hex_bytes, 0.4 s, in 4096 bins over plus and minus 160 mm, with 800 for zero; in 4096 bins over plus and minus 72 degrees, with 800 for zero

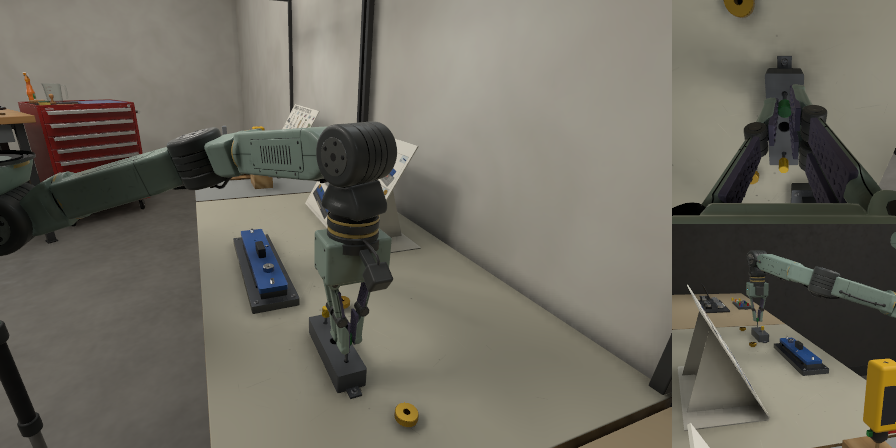R 25 325 412, 0 100 0, -94 0 -35, 10. Camera 1206, 1 37 93, 100 -2 0

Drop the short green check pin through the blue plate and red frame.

5AC8505C2800800800FFA
